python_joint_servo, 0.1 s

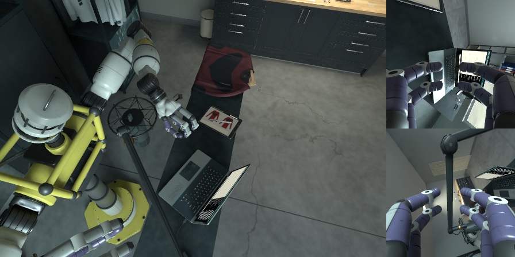R joints 135 66 -79 100 122 -55 -166, 629 -335 623, 67 73 -17, -25 0 -97, 56, tips 29 -41 235, 29 41 235, -29 41 235, -29 -41 234. L joints 147 61 -117 133 -93 56 53, 641 267 190, 70 -31 -64, 59 -26 77, 40, tips 29 33 211, 29 -33 210, -29 -32 210, -29 33 210. Torso joints 589. Camera 823 -372 1247, -13 54 -83, 97 25 1
right.servo_j([2.362, 1.154, -1.382, 1.743, 2.126, -0.963, -2.902])
right.gripper.move(0.056)
right.move_thumb(0.029, -0.041, 0.235)
right.move_index(0.029, 0.041, 0.235)
right.move_middle(-0.029, 0.041, 0.235)
right.move_ring(-0.029, -0.041, 0.234)
left.servo_j([2.567, 1.071, -2.049, 2.323, -1.627, 0.977, 0.927])
left.gripper.move(0.040)
left.move_thumb(0.029, 0.033, 0.211)
left.move_index(0.029, -0.033, 0.210)
left.move_middle(-0.029, -0.032, 0.210)
left.move_ring(-0.029, 0.033, 0.210)
torso.move(0.589)

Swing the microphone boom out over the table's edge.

finish()
